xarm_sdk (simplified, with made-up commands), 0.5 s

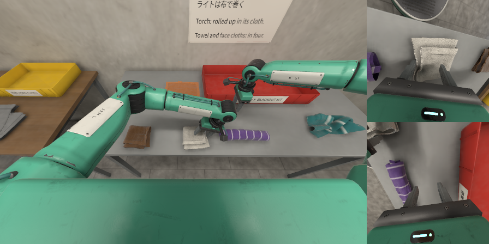R 581 -288 129, -1 0 -100, 100 0 -1, 50. L 452 -101 46, 0 38 -93, 0 93 38, 64. Base. Head 0 55. Camera 128 -2 627, 57 0 -82, 0 -100 0
right.set_servo_cartesian([581.0, -287.5, 129.2, -179.7, 0.0, 89.7])
right.set_gripper_position(389)
left.set_servo_cartesian([451.6, -101.4, 45.7, 157.9, 0.2, -179.9])
left.set_gripper_position(494)
base.move(0.0, 0.0, 0.0)
head.move(0.0, 55.0)

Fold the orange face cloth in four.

right.set_servo_cartesian([581.2, -287.5, 129.0, -179.5, -0.1, 89.7])
right.set_gripper_position(327)
left.set_servo_cartesian([469.5, -102.0, 89.4, 158.9, -0.9, -185.7])
left.set_gripper_position(432)
base.move(0.0, 0.2, 0.0)
